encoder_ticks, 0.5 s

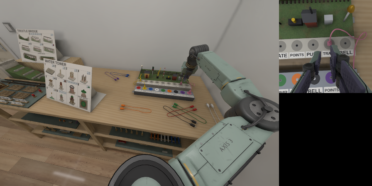R joints 59 103 -85 74 -87 76 20, 884 -225 132, 40 -3 -92, -7 -100 1, 18. Torso joints 617. Base. Camera 238 13 533, 72 11 -68, 15 -99 0
2723,3219,1080,2893,1054,2912,2281,18,617,0,0,2048

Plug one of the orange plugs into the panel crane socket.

2638,3303,1048,2983,1129,3078,2707,18,617,0,0,2048
